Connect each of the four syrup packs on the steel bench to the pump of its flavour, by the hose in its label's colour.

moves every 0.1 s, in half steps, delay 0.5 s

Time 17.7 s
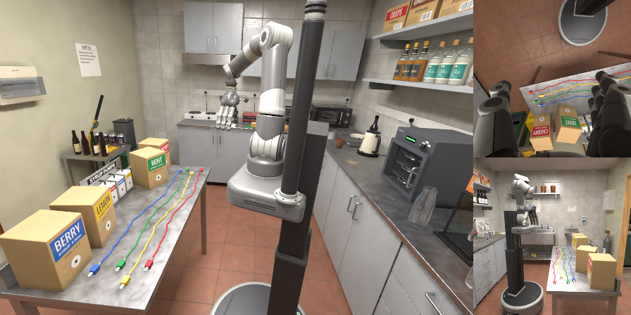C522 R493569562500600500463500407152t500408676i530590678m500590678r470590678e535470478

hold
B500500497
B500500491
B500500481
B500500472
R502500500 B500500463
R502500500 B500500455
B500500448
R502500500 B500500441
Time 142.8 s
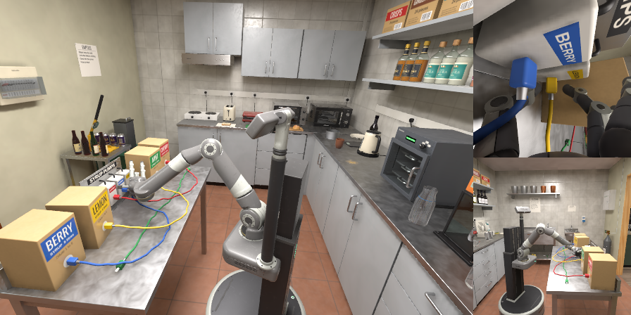C522 R352662542443529577508409540045t500465676i530625657m500533678r470625657e472590506

Rt500505500
Rt500505500
hold
R494500499t500504500
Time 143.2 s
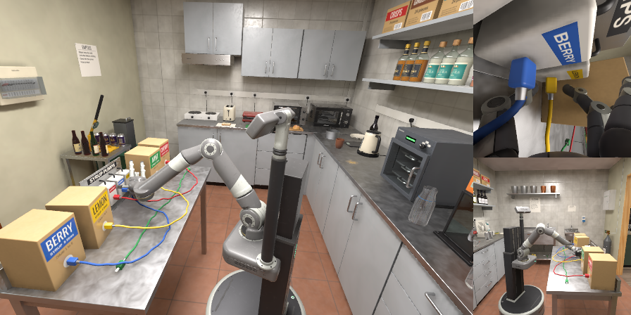C522 R352662542443529577508409540045t500462676i530625657m500530678r470625657e472590506

hold
Rt500502499
R506498499
R523492494
R546486487
R571480476e546462483
R592472472496506504500t500499500
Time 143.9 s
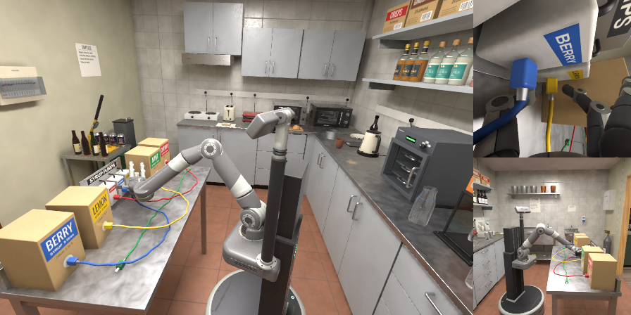C522 R351662541443529577508409540038t500468676i530625657m500530678r470625657e472590506

R607464481487510507500
R608462502475516507500t500498501
R603460529465524510500
R591462552457528511500
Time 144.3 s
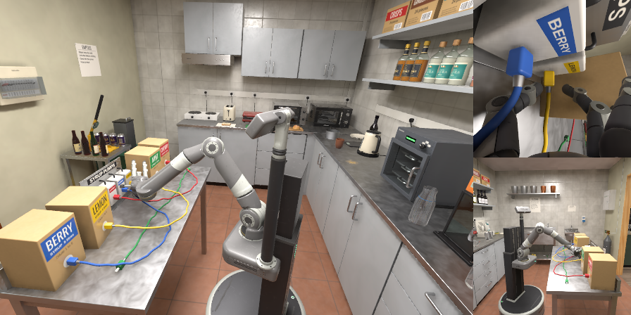C522 R357661541444529578509409540037t500470675i530625657m500530678r470625657e476586505

R576464563455532511500
R559466567456534513500
R549474570459536512500
R543476571460538512500
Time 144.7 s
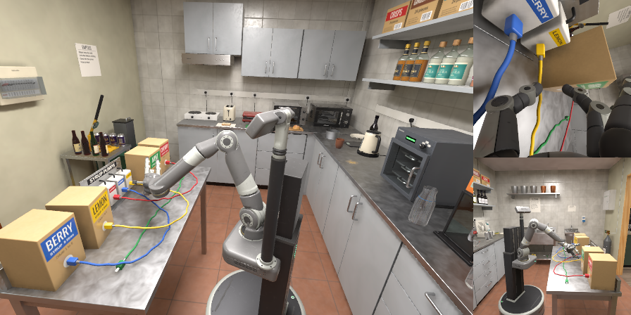C522 R381653538449536578518416550038t500469676i530625657m500530678r470625657e501572496

R538478575464540512500
R536482578468544515500
R532486580472546515500
R531488582478548516500
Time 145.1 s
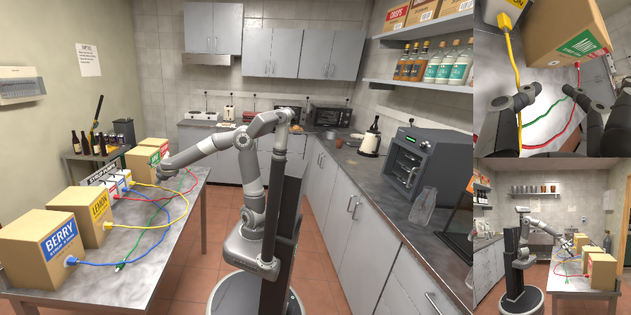C522 R395646550460554574537435567039t500468676i530624657m500530678r470625657e512569490

R529490584486550517500e478518554
R529492586490552515500e474520557
R528496592494552515500e468524557
R528502596498552514500
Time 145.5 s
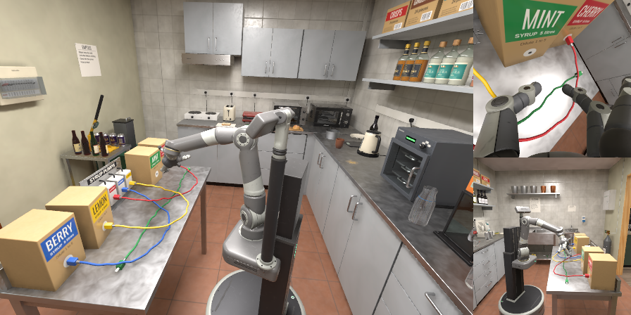C522 R405641569477572566567463564039t500468676i530624657m500530678r470625657e512569496

R529512600501554512500
R524526597501550510500
R515546586501544508500
R505558565501534506500
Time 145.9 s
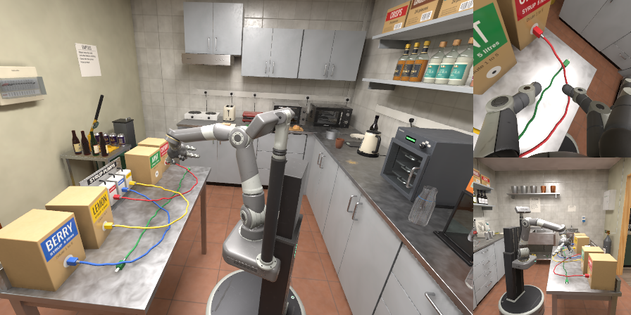C522 R412639588493577563591479536039t500468676i530624657m500530678r470625657e506574508

R494560536502524504500
R489550513502514504500
R490536503e490514515
R494520499502500500500e497508510
